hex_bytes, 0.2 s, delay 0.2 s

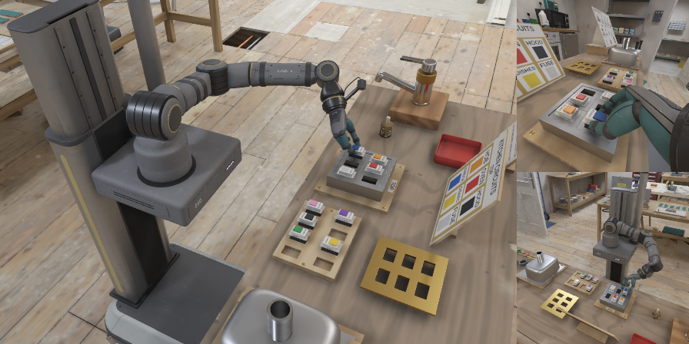R 230 719 901, 56 77 -30, -46 -2 -89, 7, tips 15 26 104, 13 54 105, 6 37 53. Base. Camera 787, -3 66 75, 100 4 0

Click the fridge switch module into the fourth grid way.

7DE804840800800800FFF8008008008097F47F38008067F3800800800
